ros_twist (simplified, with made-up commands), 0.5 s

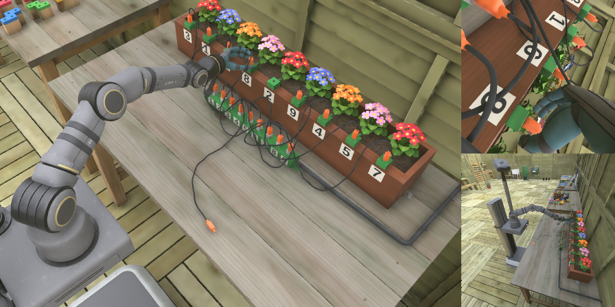R 783 137 167, 80 -53 -29, 56 83 4, 39, tips 13 13 104, 18 65 106, 4 65 105. Base. Camera 56 -599 1035, 40 45 -79, 75 -66 0

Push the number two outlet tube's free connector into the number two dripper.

twist: {linear: {x: -0.114, y: 0.035, z: 0.032}, angular: {x: 0.09, y: 0.06, z: -0.02}}
gripper: {position: 0.039}
thumb: {thumb_x: 0.000, thumb_y: 0.000, thumb_z: 0.000}
index: {index_x: 0.000, index_y: 0.000, index_z: 0.000}
middle: {middle_x: 0.000, middle_y: 0.000, middle_z: 0.000}
cmd_vel: {linear: {x: 0.000, y: 0.000}, angular: {z: 0.000}}
